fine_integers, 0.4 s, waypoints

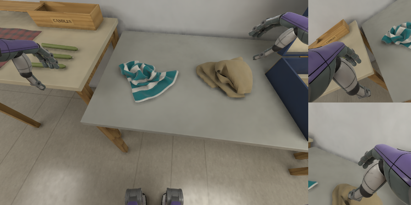R 544 -329 255, 35 35 -87, 93 -4 36, 70, tips 15 4 125, 21 89 126, 4 89 125, -12 89 122. L 440 320 223, 0 0 -100, -100 0 0, 69, tips 15 -5 124, 21 -89 126, 4 -89 125, -12 -90 122. Base. Head 0 58. Camera 166 0 503, 53 0 -85, 0 -100 0
54370,-32857,25484,21101,21770,8069,7001,1483,438,12454,2108,8935,12560,418,8944,12533,-1231,8942,12161,44001,31986,22260,22208,-22212,23,6947,1460,-470,12434,2104,-8896,12577,418,-8939,12534,-1233,-9001,12150,0,0,0,2,10111

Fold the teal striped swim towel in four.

54212,-31159,25207,18124,21608,13229,7041,1498,390,12450,2103,8882,12552,420,8962,12535,-1228,8959,12161,43999,31988,22242,22216,-22213,-2,6983,1473,-436,12433,2099,-8904,12578,422,-8959,12536,-1229,-9021,12150,2,2,0,-4,10106
